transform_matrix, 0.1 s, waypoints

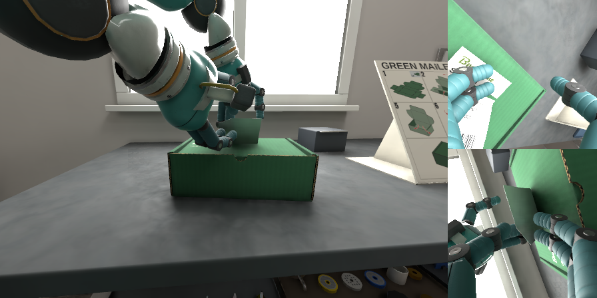R 495 29 129, 86 -35 -37, -29 26 -92, 26, tips 0 -22 145, 12 21 147, -12 21 147. L 601 -14 110, 39 -36 -85, 62 -58 53, 64, tips 0 41 140, 12 -40 141, -12 -40 141. Base. Camera 189 9 152, 97 9 -23, 9 -100 0
right matrix: -0.420 -0.292 0.859 0.495 -0.900 0.259 -0.352 0.029 -0.120 -0.921 -0.372 0.129; gripper: 0.026; thumb: 0.000 -0.022 0.145; index: 0.012 0.021 0.147; middle: -0.012 0.021 0.147
left matrix: 0.686 0.616 0.387 0.601 0.728 -0.581 -0.364 -0.014 0.000 0.531 -0.847 0.110; gripper: 0.064; thumb: 0.000 0.041 0.140; index: 0.012 -0.040 0.141; middle: -0.012 -0.040 0.141
base: 0.000 0.000 0.000

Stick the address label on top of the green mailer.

right matrix: -0.408 -0.295 0.864 0.465 -0.905 0.256 -0.341 0.026 -0.120 -0.921 -0.371 0.129; gripper: 0.027; thumb: 0.000 -0.021 0.145; index: 0.012 0.020 0.146
left matrix: 0.684 0.619 0.387 0.600 0.730 -0.578 -0.365 -0.013 -0.002 0.532 -0.847 0.104; gripper: 0.070; index: 0.012 -0.048 0.143; middle: -0.012 -0.043 0.142
